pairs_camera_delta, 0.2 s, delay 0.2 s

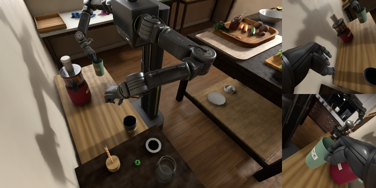R -369 -267 1213, 17 81 56, 63 35 -69, 0, tips 12 33 104, 20 44 106, 5 46 105, -8 35 48, -18 35 43. L -118 32 678, -13 63 76, 90 40 -17, 21, tips 12 -16 104, 17 -61 105, 4 -38 98, -8 -34 55, -18 -33 50. Base. Camera 887, 0 -68 -73

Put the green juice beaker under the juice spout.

R: position x=-11 y=+5 z=+0 rotation rx=+0.0 ry=+1.2 rz=+1.2 thumb thumb_x=+4 thumb_y=+18 thumb_z=-7 index index_x=-3 index_y=-10 index_z=-4 middle middle_x=+0 middle_y=-8 middle_z=-4 ring ring_x=+0 ring_y=+1 ring_z=-1 little little_x=+0 little_y=+0 little_z=+1 | L: position x=+0 y=+0 z=+0 grip=-1 thumb thumb_x=+0 thumb_y=+0 thumb_z=+0 index index_x=+0 index_y=+0 index_z=+0 middle middle_x=+0 middle_y=+0 middle_z=+0 ring ring_x=+0 ring_y=+0 ring_z=-1 little little_x=+0 little_y=+0 little_z=+0 | base forward=+0 left=+0 turn_left=+0.0
